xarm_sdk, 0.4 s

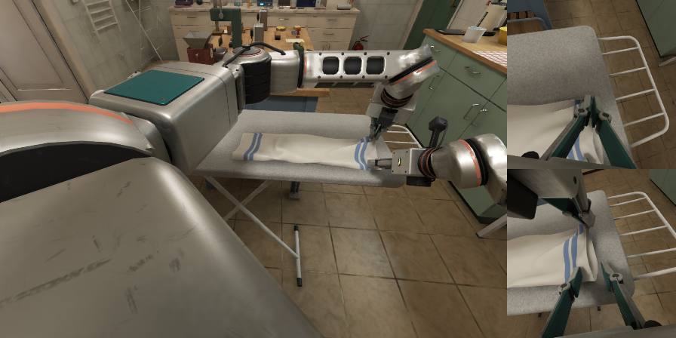R 706 181 902, 46 56 -69, 74 -67 -5, 40. L 789 256 931, 44 16 -88, 34 -94 0, 3. Camera 123 63 1329, 46 55 -69, 77 -64 0
right.set_servo_cartesian([706.0, 180.7, 902.0, -176.1, -46.6, 45.3])
right.set_gripper_position(236)
left.set_servo_cartesian([789.4, 255.8, 931.4, -180.0, -27.9, 20.0])
left.set_gripper_position(16)

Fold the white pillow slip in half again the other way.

right.set_servo_cartesian([699.1, 186.5, 893.8, -175.8, -46.2, 45.0])
right.set_gripper_position(155)
left.set_servo_cartesian([789.7, 256.1, 930.1, -180.0, -27.8, 20.0])
left.set_gripper_position(24)
